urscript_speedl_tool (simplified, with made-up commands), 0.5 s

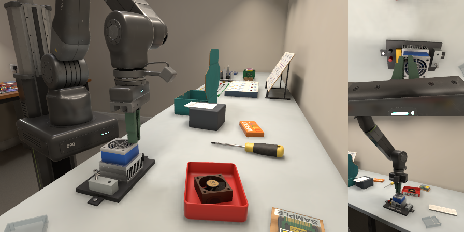R -94 193 481, -1 100 0, -22 0 -98, 8. Camera 1089, 0 29 96, 100 1 0

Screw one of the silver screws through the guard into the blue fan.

speedl(in_tool([0.000, 0.000, 0.000, 0.00, 0.00, 0.04]), a=5)
rq_move(202)
